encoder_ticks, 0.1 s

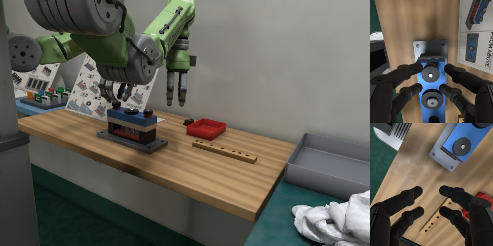R joints -12 -39 83 73 106 163 83, 398 -131 181, -1 0 -100, 81 58 -1, 24, tips 18 -20 147, 18 20 147, -18 20 147, -18 -20 147. L joints -16 -34 71 78 65 -154 -104, 398 110 144, 0 0 -100, 100 -8 0, 31, tips 18 27 147, 18 -21 146, -18 -22 147, -18 21 146. Torso joints 766. Base. Camera -312 -575 388, 82 47 -32, 51 -86 7
1911,1608,2988,2884,3259,3904,2993,24,18,-20,147,18,20,147,-18,20,147,-18,-20,147,1871,1662,2859,2930,2788,298,862,31,18,27,147,18,-21,146,-18,-22,147,-18,21,146,766,0,0,2048

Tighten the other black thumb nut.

1910,1607,2988,2884,3259,3904,2993,24,18,-21,147,18,20,147,-18,20,146,-18,-20,147,1905,1623,2935,2907,2823,255,888,25,18,20,146,18,-20,147,-18,-20,147,-18,20,146,766,0,0,2048
